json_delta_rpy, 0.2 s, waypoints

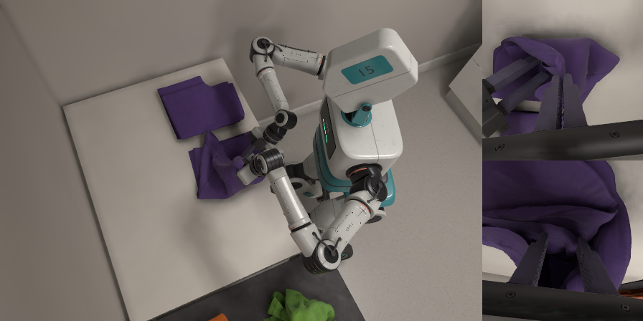R 431 58 841, 56 37 -74, -55 83 0, 44. L 443 124 947, 24 -29 -93, 78 63 0, 4. Base. Camera 560 737 2243, -8 -45 -89, -100 6 6

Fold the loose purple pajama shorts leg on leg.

{"right": {"position": {"x": 4.8, "y": 3.6, "z": -8.6}, "rotation": {"roll": 0.1, "pitch": 0.0, "yaw": 0.0}}, "left": {"position": {"x": 0.0, "y": 0.0, "z": 0.2}, "rotation": {"roll": 0.0, "pitch": -0.1, "yaw": 0.0}, "grip": 0.01}}
